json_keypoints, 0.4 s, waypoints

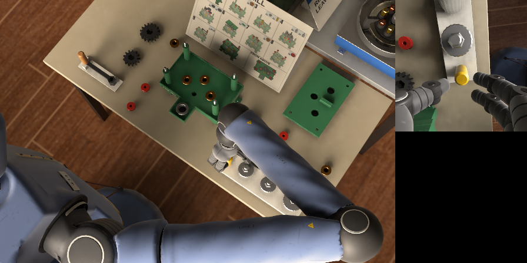R 520 -293 880, -1 0 -100, -99 17 1, 35, tips 0 -30 176, 15 28 178, -15 28 178. Base. Camera 196 -504 2509, 19 20 -96, 59 -81 -5
{"arm": {"points": [520.4, -293.8, 999.9, 546.7, -298.0, 879.7, 492.5, -288.6, 880.1], "thumb": [0.0, -29.5, 176.4], "index": [15.2, 28.3, 177.7], "middle": [-15.2, 27.7, 177.6]}, "base": [0.0, 0.0, 0.000]}

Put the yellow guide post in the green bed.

{"arm": {"points": [520.5, -295.3, 958.9, 547.0, -299.6, 838.7, 492.9, -290.2, 839.1], "thumb": [0.0, -29.8, 176.2], "index": [15.2, 28.5, 177.3], "middle": [-15.2, 27.8, 177.7]}}
